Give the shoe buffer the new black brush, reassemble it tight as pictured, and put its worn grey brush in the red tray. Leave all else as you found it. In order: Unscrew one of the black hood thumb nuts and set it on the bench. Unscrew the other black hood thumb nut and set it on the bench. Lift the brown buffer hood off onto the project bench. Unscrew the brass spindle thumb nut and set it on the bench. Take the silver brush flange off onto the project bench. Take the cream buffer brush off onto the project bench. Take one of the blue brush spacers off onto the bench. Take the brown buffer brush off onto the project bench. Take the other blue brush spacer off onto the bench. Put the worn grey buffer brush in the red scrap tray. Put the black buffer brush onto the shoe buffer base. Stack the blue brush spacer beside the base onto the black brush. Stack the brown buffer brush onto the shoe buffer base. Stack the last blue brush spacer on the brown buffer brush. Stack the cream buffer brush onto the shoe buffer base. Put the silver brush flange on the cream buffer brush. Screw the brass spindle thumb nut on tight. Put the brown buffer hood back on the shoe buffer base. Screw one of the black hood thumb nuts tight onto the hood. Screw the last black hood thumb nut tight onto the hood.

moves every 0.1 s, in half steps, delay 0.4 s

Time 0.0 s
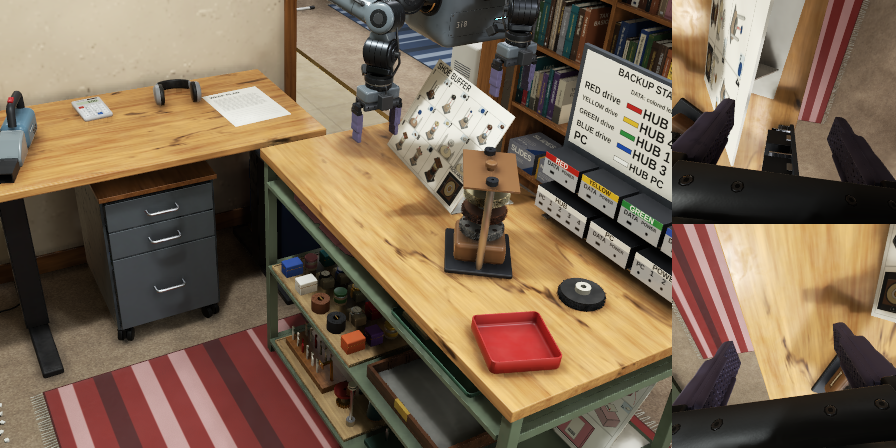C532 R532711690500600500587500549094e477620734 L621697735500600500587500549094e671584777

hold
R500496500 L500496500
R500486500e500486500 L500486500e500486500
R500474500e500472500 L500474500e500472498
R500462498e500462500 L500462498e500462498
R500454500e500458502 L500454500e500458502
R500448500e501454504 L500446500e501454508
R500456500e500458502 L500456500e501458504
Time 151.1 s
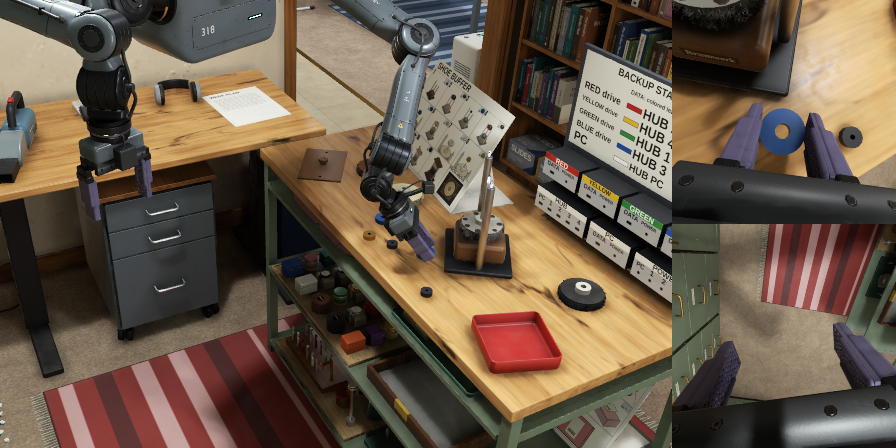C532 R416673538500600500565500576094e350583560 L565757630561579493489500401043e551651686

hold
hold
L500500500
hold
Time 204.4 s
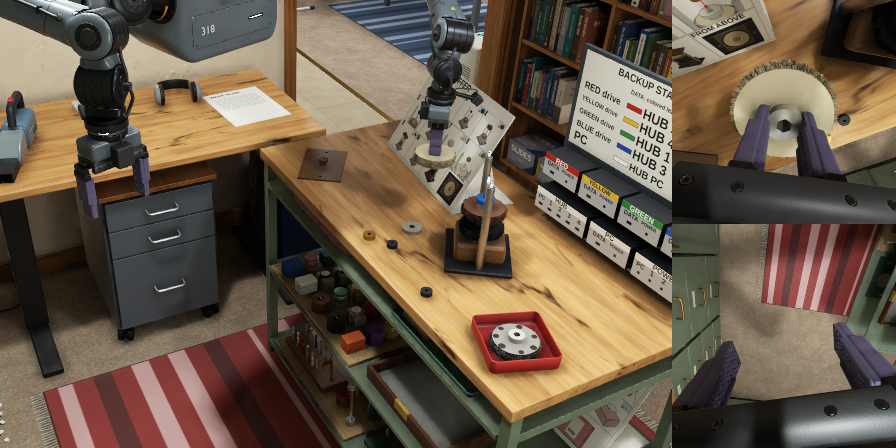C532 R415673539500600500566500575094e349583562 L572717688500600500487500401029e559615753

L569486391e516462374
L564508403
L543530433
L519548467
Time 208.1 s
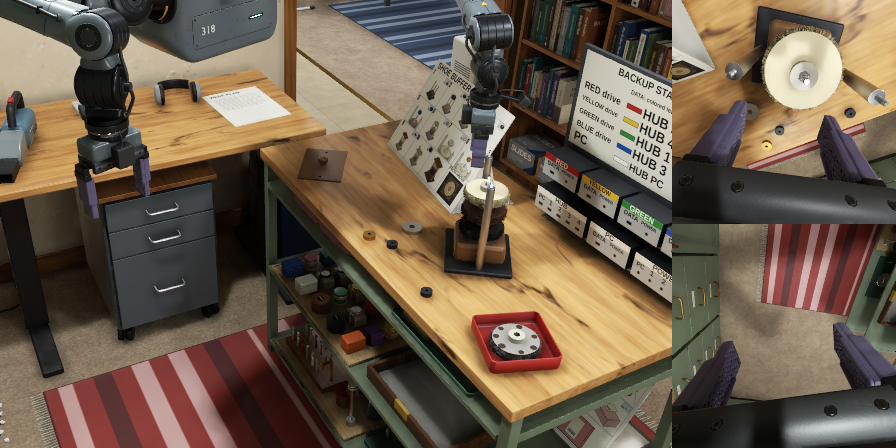C532 R415673539500600500566500575094e349583562 L587706656500600500488500401072e568606720

L447616538
L461620526
L474618518e492560471
L485596510e492550471
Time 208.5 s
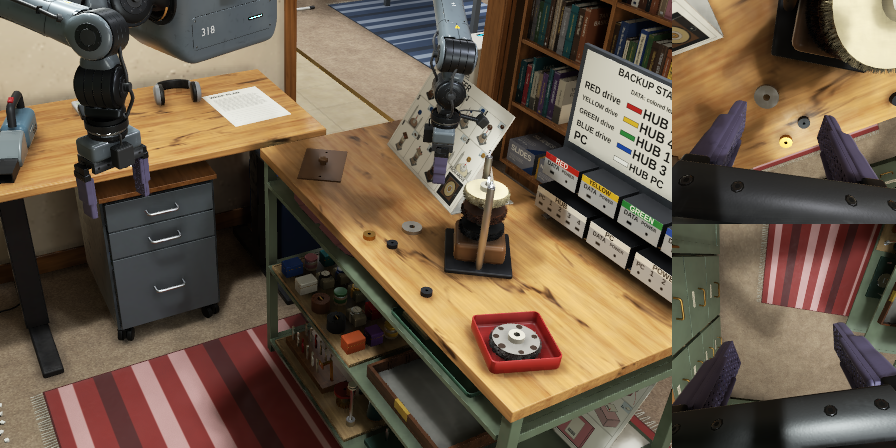C532 R415673539500600500566500575094e349583562 L569726668500600500488500401072e567615729

L493568505e493538477
L498534502
hold
hold
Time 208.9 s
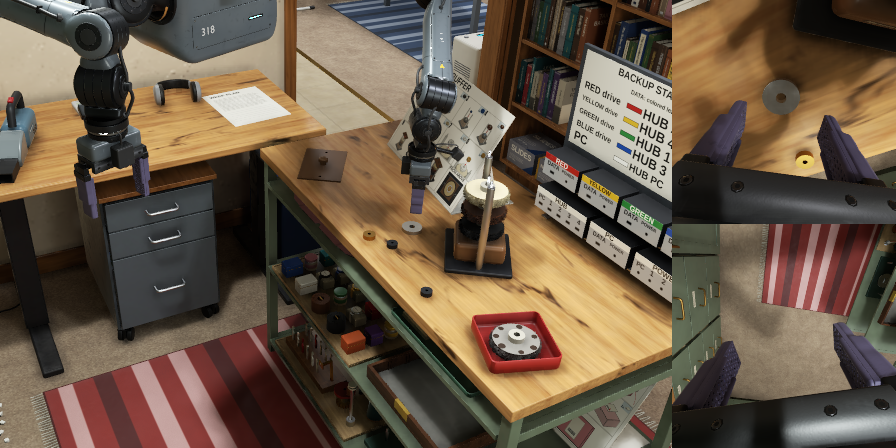C532 R415673539500600500566500575094e349583562 L560752675500600500489500401072e565629726

L502500500
L500504500
L500516498
L500530498
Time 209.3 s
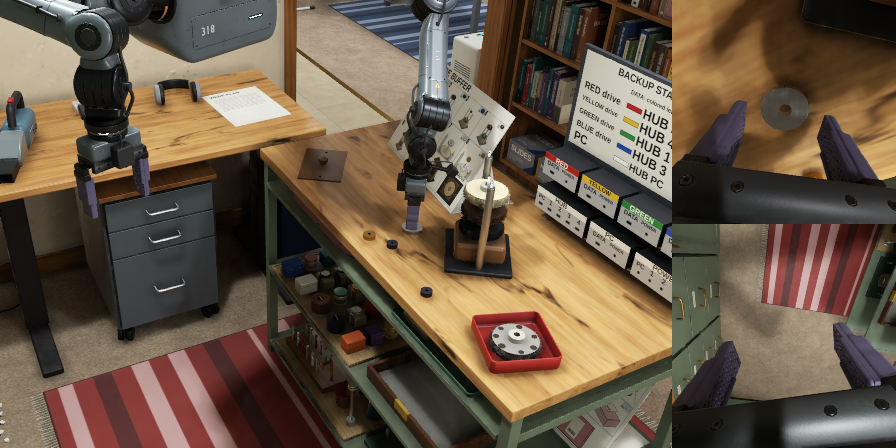C532 R415673539500600500566500575094e349583562 L559761675500600500489500401072e564634723

L500532500
L500524500
L502512500
hold
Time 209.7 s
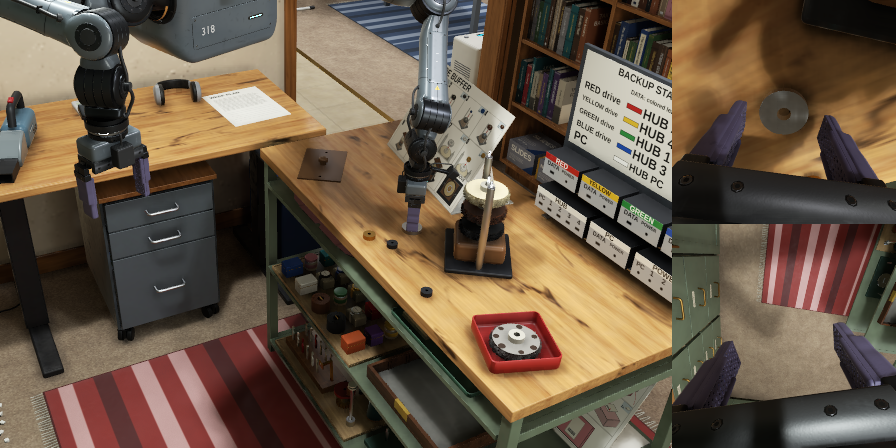C532 R415673539500600500566500575094e349583562 L559764675500600500489500401072e564635722

hold
L500500500500500500460
L500502500500500500460
L500502500500500500460
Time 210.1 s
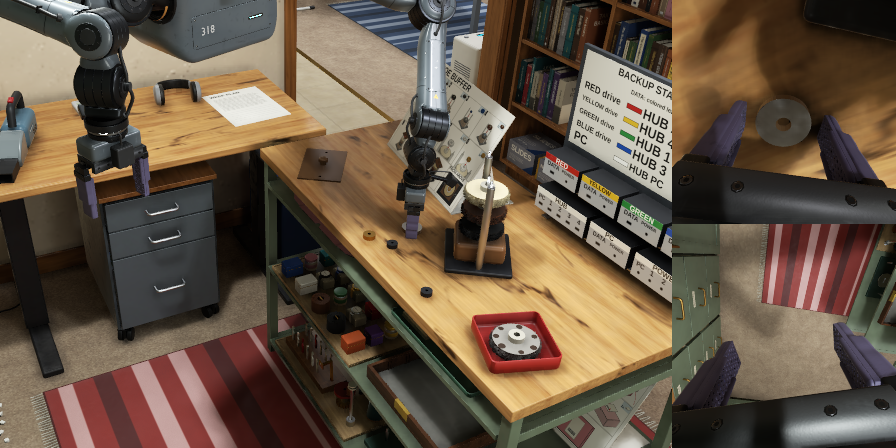C532 R415673539500600500566500575094e349583562 L559768675500600500489500401072e563638720

hold
L500500500500500500460
L500500500500500500460
L500500500500500500490
L500500500500500500490
